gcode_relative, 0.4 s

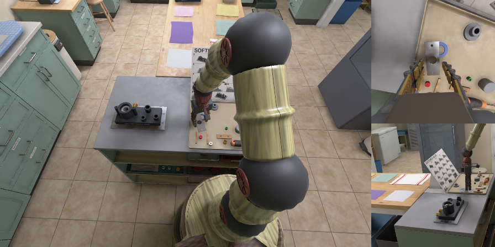R 498 -73 47, 4 -4 -100, -5 -100 4, 54. Camera 41 169 862, 49 -17 -86, -32 -95 0

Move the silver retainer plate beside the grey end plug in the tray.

G91 G1 X-0.8 Y-0.8 Z-14.9 A-0.7 B-0.3 C0.0 S53.8
